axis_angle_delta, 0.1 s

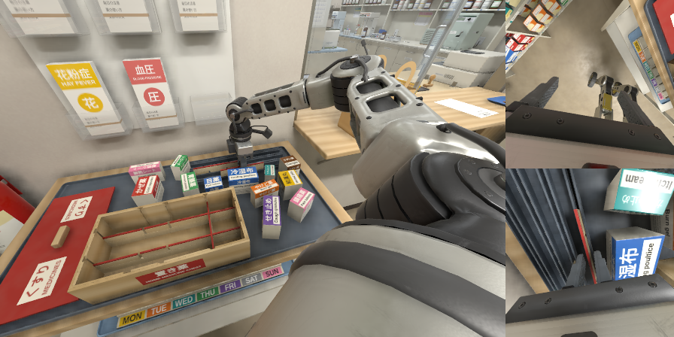R 471 -396 43, -1 0 -100, -87 50 1, 18. L 289 350 196, 0 0 -100, 17 -99 0, 110. Base. Head -46 41. Camera 99 -61 465, 53 -55 -65, -72 -69 0

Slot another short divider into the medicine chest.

right position: 0.0 0.0 -0.4; rotation: -0.70 -0.72 0.04 0.5; gripper: 0.0
left position: 0.0 0.0 0.0
